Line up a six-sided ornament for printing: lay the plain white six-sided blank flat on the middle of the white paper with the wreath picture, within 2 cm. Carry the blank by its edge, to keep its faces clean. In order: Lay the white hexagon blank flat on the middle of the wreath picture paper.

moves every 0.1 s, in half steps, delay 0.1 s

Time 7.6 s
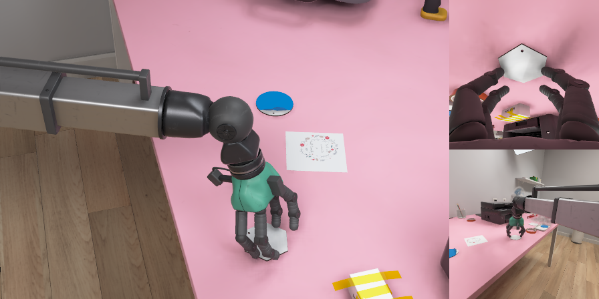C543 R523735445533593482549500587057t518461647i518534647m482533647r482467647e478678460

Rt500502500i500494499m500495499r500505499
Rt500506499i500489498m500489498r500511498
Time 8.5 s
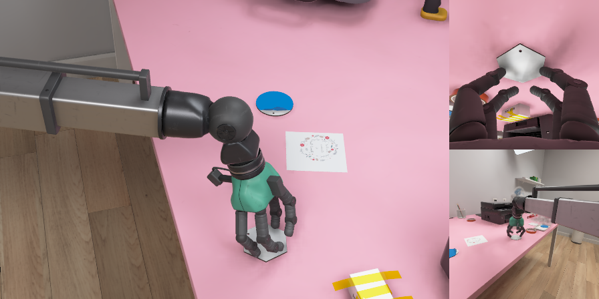C543 R523735445533593482549500587055t518462646i518534647m482518644r482482644e478678460

R500470500e500470500
R500464500e500464500
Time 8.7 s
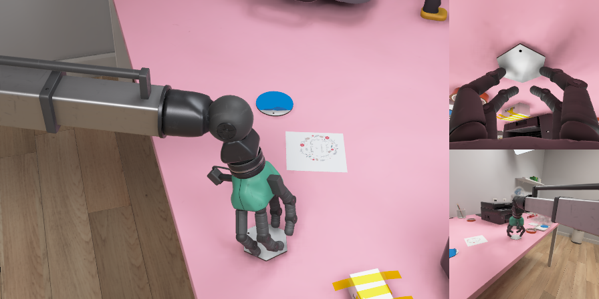C543 R523733445533593482549500587055t518462646i518534647m482518644r482482644e478675460

R500468500e500468500
R500482500e500482500
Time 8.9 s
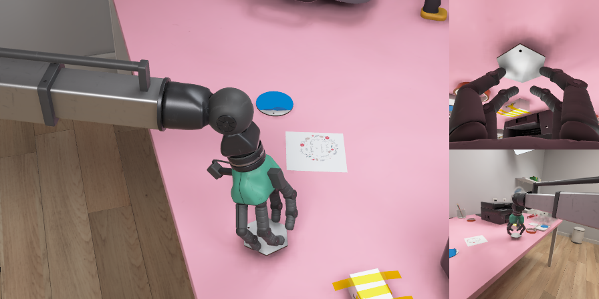C543 R523729445533593482549500587055t518462646i518534647m482518644r482482644e478671460

hold
hold
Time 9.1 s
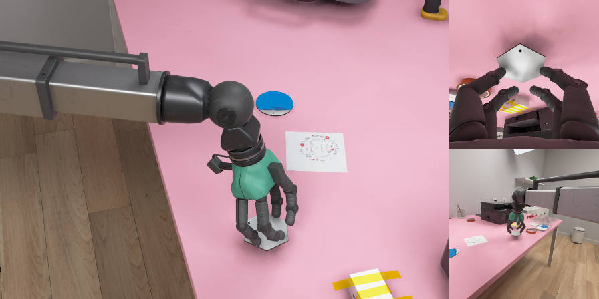C543 R523727445533593482549500587055t518462646i518534647m482518644r482482644e478670460

hold
hold
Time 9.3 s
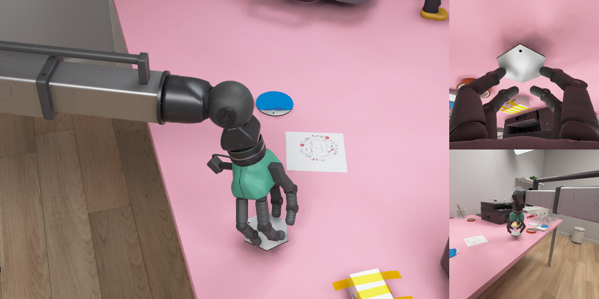C543 R523728445533593482549500587055t518462646i518534647m482518644r482482644e478671460

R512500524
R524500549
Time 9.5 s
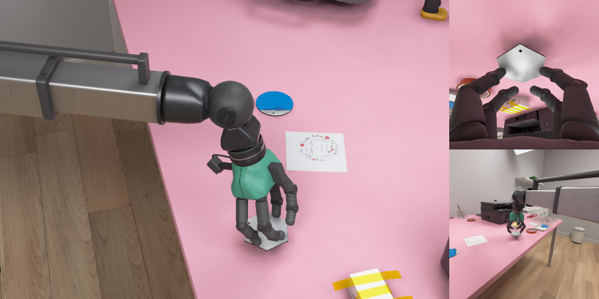C543 R525728449533593482549500587055t518462646i518534647m482518644r482482644e479671462

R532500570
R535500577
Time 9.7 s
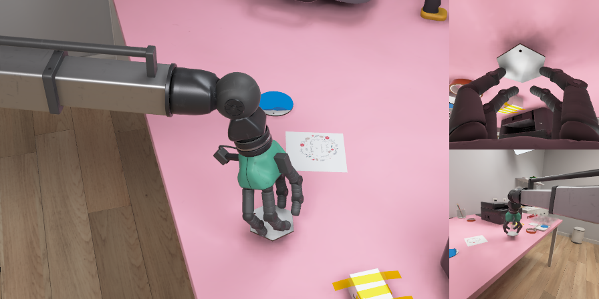C543 R528728457533593482549500587055t518462646i518534647m482518644r482482644e482671468

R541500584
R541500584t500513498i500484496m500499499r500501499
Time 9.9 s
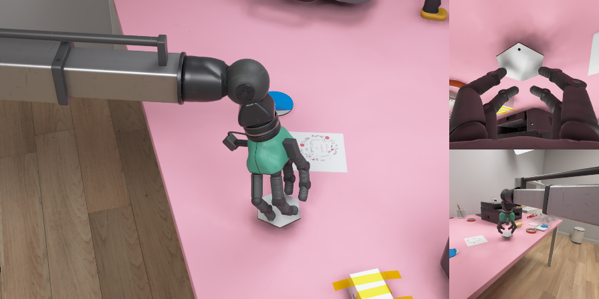C543 R533728466532593482549500587033t518471645i518520644m482518644r482482644e487671476

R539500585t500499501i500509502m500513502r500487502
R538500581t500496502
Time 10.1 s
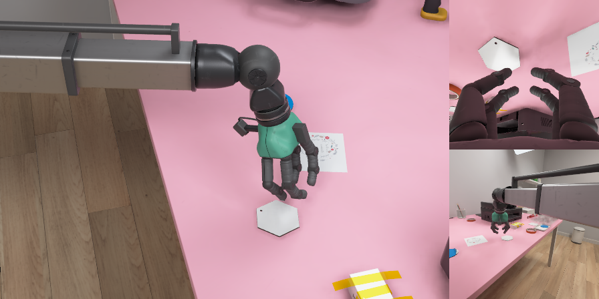C543 R537728475533593482549500587035t518472645i518523645m482523645r482477645e491671484

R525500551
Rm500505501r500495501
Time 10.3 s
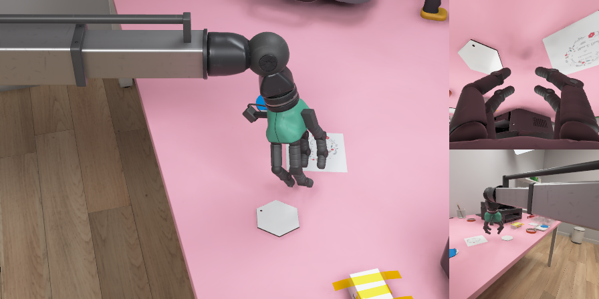C543 R539728480532593482549500587045t518469647i518530646m482530646r482470646e494671490

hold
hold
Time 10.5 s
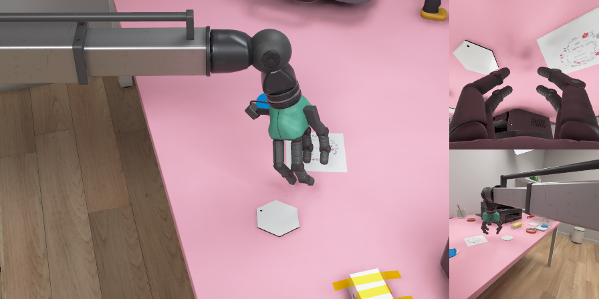C543 R539728480533593482549500587046t518469647i518531646m482531646r482469646e494671490

R488500476t500498500i500502500m500502500r500498500
R473500450t500490500i500510500m500510500r500490500
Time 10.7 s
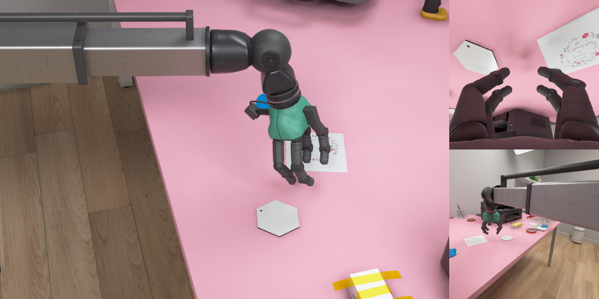C543 R537728476533593482549500587048t518468647i518532646m482532646r482468646e493671488

R464500429t500482500i500518500m500518500r500482500
R460500421500498500500t500480500i500521500m500521500r500479500
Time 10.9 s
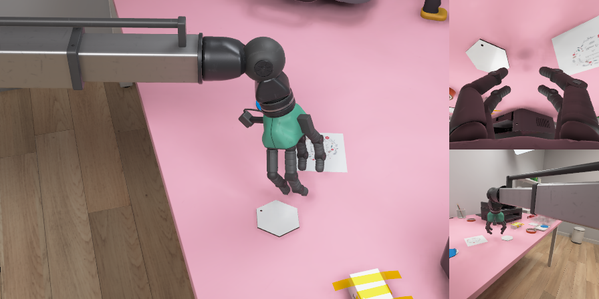C543 R533728468533593482549500587071t518456647i518543647m482543647r482457647e489671482

R464500431
R473500450
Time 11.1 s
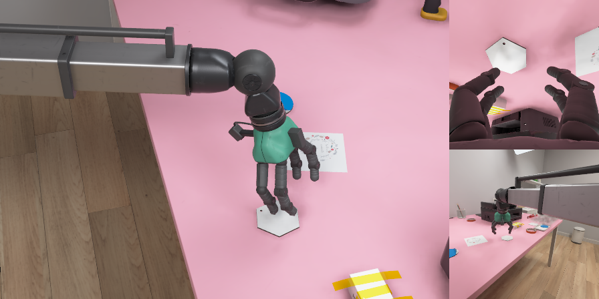C543 R530728462533593482548500588087t518448647i518551647m482551647r482449647e485671474

R487500474
hold
